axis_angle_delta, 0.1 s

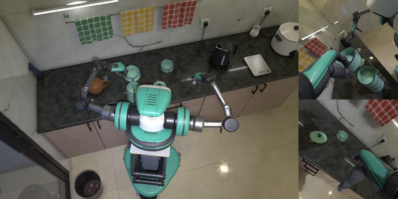R 419 -298 1045, 0 1 -100, 90 43 1, 96, tips 15 -12 123, 21 106 124, 4 106 125, -13 107 122, -28 104 102. L 346 227 1169, 12 -26 -96, -37 88 -29, 0, tips 16 -41 124, 22 -52 125, 8 -51 125, -10 -43 56, -22 -42 51. Base. Camera -648 -70 2518, 52 6 -85, 11 -99 -1

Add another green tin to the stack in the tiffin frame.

right position: 0.0 0.0 0.0
left position: 0.0 0.0 -0.2; rotation: -0.15 0.07 -0.99 3.3; thumb: 0.3 -3.1 -1.6; index: -0.3 1.9 -0.9; middle: -0.3 1.5 -0.9; ring: 0.0 0.0 0.0; little: 0.0 0.0 0.0
base: 0.0 0.0 0.0
